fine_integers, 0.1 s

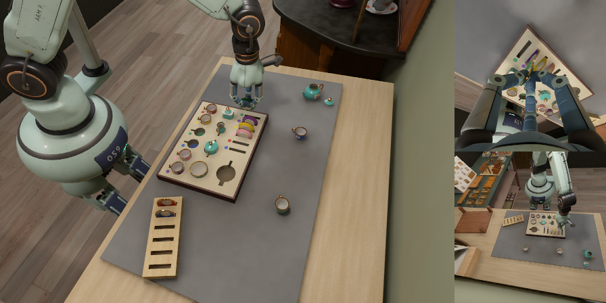R 458 211 128, -2 0 -100, 19 -98 -1, 1, tips 0 -10 146, 5 5 145, -7 5 145. Base. Camera 660 -344 682, -28 53 -80, 93 36 -8
45817,21119,12767,-31216,-3027,277,112,0,-1019,14621,543,470,14544,-673,487,14474,0,0,0

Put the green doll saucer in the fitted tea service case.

46231,23055,11134,-31329,-319,133,0,0,4,14104,-534,-333,13765,305,-218,13792,5,-2,0
